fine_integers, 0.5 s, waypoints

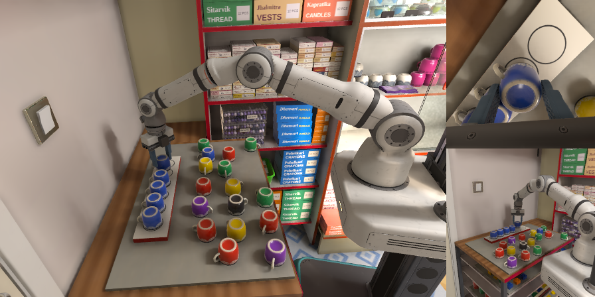R 782 -39 894, 0 0 -100, -51 -86 0, 53. Base. Camera 366 706 1441, 20 -83 -53, -98 -21 -4
78179,-3946,89380,-30293,8243,6,5346,0,0,0

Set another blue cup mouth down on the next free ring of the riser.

78212,-4025,87476,-30297,8230,15,4444,19,0,0
